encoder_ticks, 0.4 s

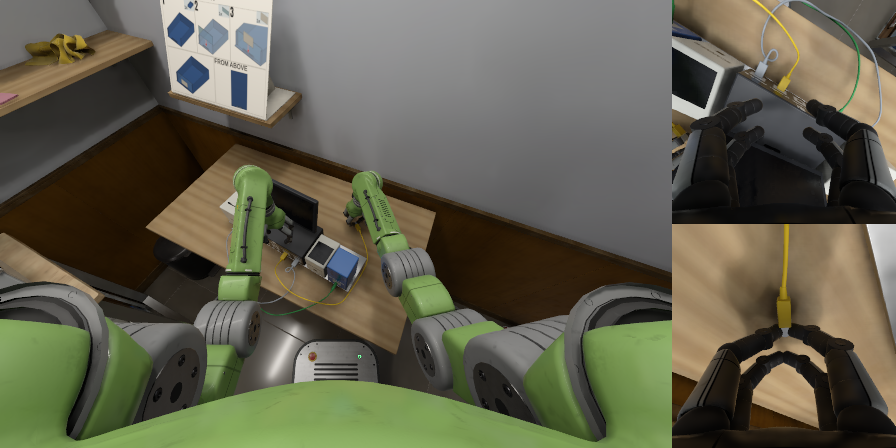R joints -12 16 36 36 32 -96 -72, 616 -75 36, 14 8 -99, -39 92 2, 1, tips 18 -7 146, 18 10 146, -18 3 145, -18 -6 145. L joints 0 -29 86 52 54 -139 -36, 463 195 164, 0 0 -100, 1 100 0, 48, tips 19 32 147, 18 -32 146, -18 -32 147, -18 32 146. Torso joints 825. Base. Camera 105 1 808, 53 0 -85, 0 -100 0
1917,2233,2463,2461,2413,957,1224,1,18,-7,146,18,10,146,-18,3,145,-18,-6,145,2044,1718,3027,2636,2659,462,1634,48,19,32,147,18,-32,146,-18,-32,147,-18,32,146,825,0,0,2048

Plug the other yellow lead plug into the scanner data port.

2025,1903,2732,2634,2633,799,1419,0,18,21,128,18,-30,118,-18,-33,117,-18,31,118,2044,1719,3025,2636,2658,463,1633,48,19,33,147,18,-32,146,-18,-33,147,-18,32,146,826,0,0,2048
